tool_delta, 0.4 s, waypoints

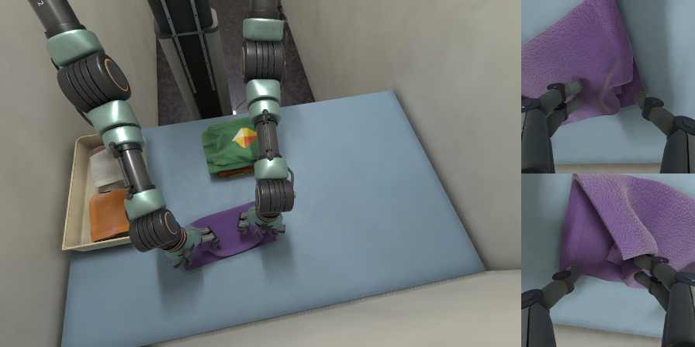R -170 722 78, 17 98 -6, 76 -9 65, 63, tips 0 -41 146, 12 39 147, -12 40 146. L -5 723 137, -14 98 -11, 98 12 -17, 63, tips 0 41 145, 12 -39 147, -12 -40 147. Base. Camera 760, 0 92 40, 100 0 0

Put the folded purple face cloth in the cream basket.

R500500496500500500501t500500500i500501500m500500500 L499500495500500500501t500500500i500499500m500500500 B500500500
